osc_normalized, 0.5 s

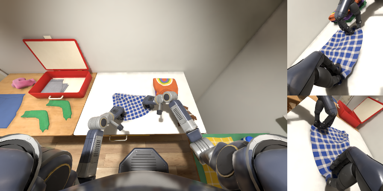R 454 -23 778, 4 10 -99, 35 93 10, 20, tips 14 16 124, 21 53 126, 4 48 126, -12 52 122, -28 53 109. L 385 156 777, 11 -5 -99, -91 40 -12, 0, tips 14 -36 125, 21 -48 125, 4 -50 125, -13 -53 122, -28 -56 109. Base. Head 0 54. Camera 102 -1 1431, 58 0 -81, 0 -100 0

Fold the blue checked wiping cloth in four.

[0.003, 0.000, -0.002, 0.000, 0.000, 0.000, 1.00, 0.022, 0.267, -0.101, -0.014, -0.126, -0.065, 0.008, -0.071, -0.042, 0.000, -0.019, 0.000, -0.001, -0.019, 0.000, 0.003, 0.000, -0.002, 0.000, 0.000, 0.000, 1.00, 0.030, -0.234, -0.129, -0.011, 0.117, -0.063, 0.006, 0.062, -0.041, 0.000, 0.025, 0.000, -0.001, 0.028, 0.000, 0.000, 0.000, 0.000, 0.000, 0.000]
